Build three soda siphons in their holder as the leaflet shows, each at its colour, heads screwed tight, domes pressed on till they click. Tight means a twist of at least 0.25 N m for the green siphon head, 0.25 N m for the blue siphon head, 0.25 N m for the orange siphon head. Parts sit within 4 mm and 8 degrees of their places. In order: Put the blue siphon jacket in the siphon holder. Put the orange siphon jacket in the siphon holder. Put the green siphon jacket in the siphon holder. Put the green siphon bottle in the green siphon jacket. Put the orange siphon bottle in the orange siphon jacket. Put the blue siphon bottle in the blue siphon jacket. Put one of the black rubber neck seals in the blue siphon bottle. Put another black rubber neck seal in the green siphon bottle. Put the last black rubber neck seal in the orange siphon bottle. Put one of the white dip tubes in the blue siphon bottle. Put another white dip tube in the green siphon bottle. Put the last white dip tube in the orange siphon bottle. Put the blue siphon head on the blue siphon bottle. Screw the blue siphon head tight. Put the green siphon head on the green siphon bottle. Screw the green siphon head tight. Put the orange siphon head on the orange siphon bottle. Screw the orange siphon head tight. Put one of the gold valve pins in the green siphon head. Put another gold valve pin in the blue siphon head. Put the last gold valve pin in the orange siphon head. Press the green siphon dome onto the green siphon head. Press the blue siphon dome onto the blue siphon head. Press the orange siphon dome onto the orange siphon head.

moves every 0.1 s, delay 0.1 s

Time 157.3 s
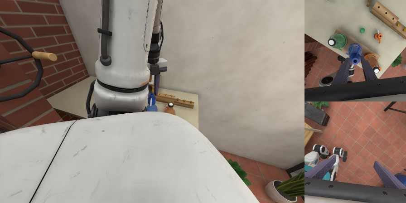C537 R564560152500600500519500402128e516511097 L499575361500600500590500543036e502463300 E579538

L500500500500453500500
L500500500500450500500
L500500500500448500500
L500500500500447500500
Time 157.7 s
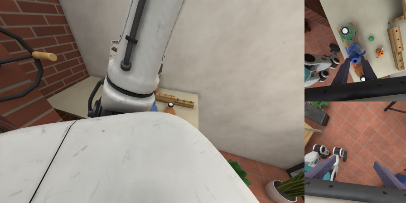C537 R564560152500600500519500402128e516511097 L499575361500600500533500595036e519470299 E579538

L500500500500447500500
L500500500500448500500
L500500500500448500500
L500500500500448500500
